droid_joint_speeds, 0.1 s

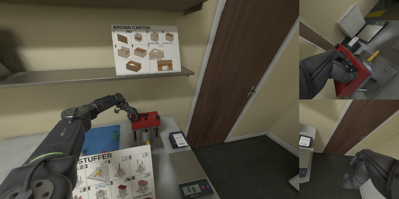R joints 128 68 -108 118 82 -75 51, 493 -270 509, 0 0 -100, 100 0 0, 17, tips 14 19 90, 14 60 91, 5 37 63, -9 34 55, -18 33 50. L joints 72 57 -84 48 126 -65 -78, 572 440 252, 0 0 -100, -55 83 0, 19, tips 20 -24 104, 19 -56 105, 5 -55 104, -9 -36 47, -18 -35 43. Torso joints 891. Base. Head 30 31. Camera 131 45 784, 74 43 -52, 50 -87 0

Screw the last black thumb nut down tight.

[0.00, 0.00, 0.00, 0.00, 0.00, 0.00, 0.00, 0.80, 0.000, 0.000, 0.000, 0.000, 0.000, 0.000, 0.000, 0.000, 0.000, 0.000, 0.000, 0.000, 0.000, 0.000, 0.000, 0.00, 0.00, 0.00, 0.00, 0.00, 0.00, 0.00, 0.94, 0.049, 0.150, 0.080, 0.010, -0.090, 0.030, 0.000, -0.060, 0.020, 0.000, 0.000, 0.000, 0.000, 0.000, 0.000, 0.000, 0.000, 0.000, 0.00, 0.00, 0.00]
